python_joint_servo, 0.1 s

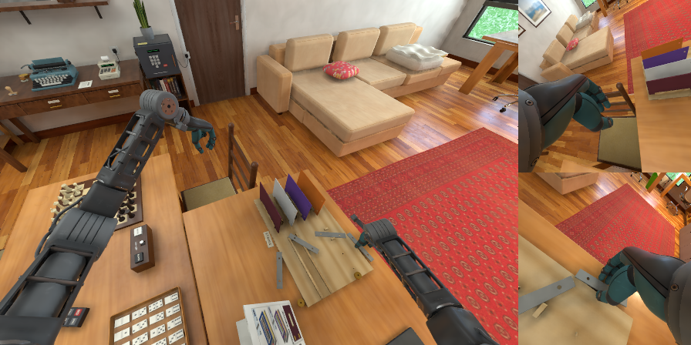R joints 58 20 -78 43 -135 58 -107, 677 -247 19, -16 17 -97, 76 -60 -24, 22, tips 15 29 124, 24 65 125, 6 65 126, -10 40 66. L joints 55 41 -22 72 55 -86 -12, 665 407 344, -8 1 -100, -95 31 8, 20, tips 15 -30 125, 24 -64 125, 6 -65 125, -10 -40 66. Torso joints 456. Base. Camera 233 28 818, 62 24 -75, 36 -93 0
right.servo_j([1.017, 0.353, -1.357, 0.750, -2.348, 1.015, -1.866])
right.gripper.move(0.022)
right.move_thumb(0.015, 0.029, 0.124)
right.move_index(0.024, 0.065, 0.125)
right.move_middle(0.006, 0.065, 0.126)
right.move_ring(-0.010, 0.040, 0.066)
left.servo_j([0.958, 0.710, -0.379, 1.251, 0.963, -1.497, -0.212])
left.gripper.move(0.020)
left.move_thumb(0.015, -0.030, 0.125)
left.move_index(0.024, -0.064, 0.125)
left.move_middle(0.006, -0.065, 0.125)
left.move_ring(-0.010, -0.040, 0.066)
torso.move(0.456)
base.move(0.000, 0.000, 0.000)

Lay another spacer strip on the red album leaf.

right.gripper.move(0.016)
right.move_thumb(0.015, 0.034, 0.123)
right.move_index(0.023, 0.062, 0.124)
right.move_middle(0.006, 0.062, 0.125)
right.move_ring(-0.010, 0.041, 0.065)
left.move_index(0.024, -0.065, 0.125)
